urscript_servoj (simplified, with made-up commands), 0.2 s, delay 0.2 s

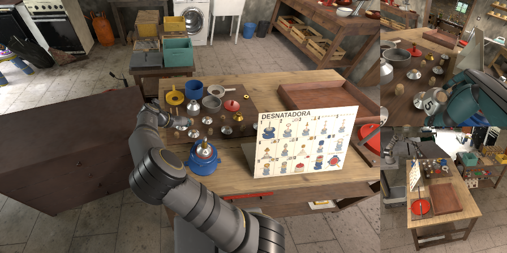R joints -66 56 -52 82 -5 60 136, 546 136 150, 44 -6 -90, -10 -99 2, 38, tips 12 5 104, 13 75 105, 5 37 60. Torso joints 571. Base. Head -6 49. Camera 17 152 741, 66 -7 -75, -10 -99 0
servoj([-1.1538, 0.9735, -0.9117, 1.4374, -0.0815, 1.0454, 2.3660])
rq_move(134)
set_thumb([0.012, 0.005, 0.104])
set_index([0.013, 0.075, 0.105])
set_middle([0.005, 0.037, 0.060])
set_torso([0.571])
set_base([0.000, 0.000, 0.0000])
set_head([-0.1007, 0.8516])

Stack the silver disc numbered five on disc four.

servoj([-1.3684, 0.7234, -1.1036, 1.7105, -0.1453, 1.2142, 2.4752])
rq_move(140)
set_thumb([0.013, 0.006, 0.104])
set_index([0.013, 0.073, 0.106])
set_base([0.000, 0.000, -0.0001])
